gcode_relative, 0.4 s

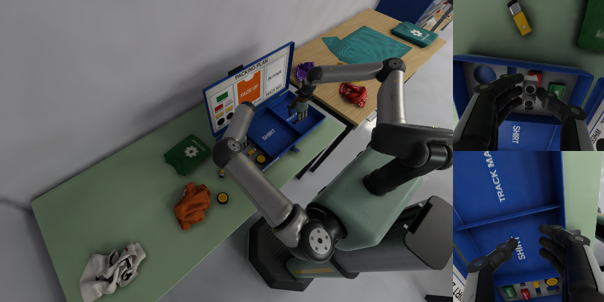R 510 -339 150, -1 0 -100, -99 13 1, 34, tips 0 -27 145, 23 25 147, 0 25 147, -23 25 147. L 582 46 112, 0 1 -100, 100 6 0, 20, tips 0 21 145, 23 -16 146, 0 -16 146, -23 -16 146. Base. Camera 170 489 1053, 39 -35 -85, -64 -77 3

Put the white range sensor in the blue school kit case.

T1 G91 G1 X0.0 Y0.0 Z0.0 A0.0 B0.0 C0.0 S33.6
T2 G91 G1 X12.2 Y-73.4 Z-4.3 A0.0 B0.1 C-2.0 S4.5
